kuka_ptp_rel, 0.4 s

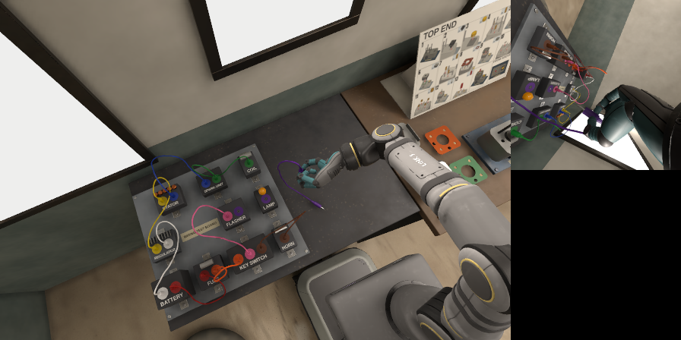R joints -10 16 -21 110 -103 -82 -13, 484 131 249, 66 57 -49, -63 78 5, 1, tips 16 29 90, 15 47 92, 6 38 53. Torso joints 584. Base. Camera 287 291 901, 35 -9 -93, -41 -91 -6

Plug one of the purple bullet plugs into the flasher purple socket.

PTP_REL {A1 -5.35, A2 12.56, A3 7.67, A4 -5.44, A5 10.31, A6 7.27, A7 -5.87}
GRIP(0.0)
